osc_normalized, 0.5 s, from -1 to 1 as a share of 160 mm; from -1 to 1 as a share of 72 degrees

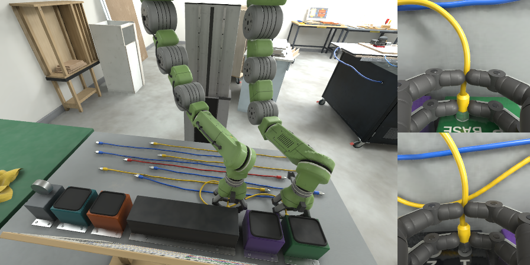R 513 138 32, 2 -1 -100, 3 100 0, 0, tips 19 -7 130, 18 7 132, -18 13 130, -18 -12 130. L 517 345 33, -1 0 -100, 1 100 0, 0, tips 19 9 131, 18 -7 130, -18 -13 130, -18 12 130. Base. Camera 899 58 662, -79 -8 -61, -12 99 3

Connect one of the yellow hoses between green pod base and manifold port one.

[0.067, 0.001, 0.007, 0.000, 0.000, 0.000, 1.00, 0.000, 0.000, 0.000, 0.000, -0.003, -0.006, 0.000, 0.000, 0.000, 0.000, 0.000, 0.000, -0.005, 0.000, 0.003, 0.000, 0.000, 0.000, 1.00, 0.000, 0.000, 0.000, 0.000, 0.000, 0.000, 0.000, 0.000, 0.000, 0.000, 0.000, 0.000, -0.002, 0.000, 0.000]
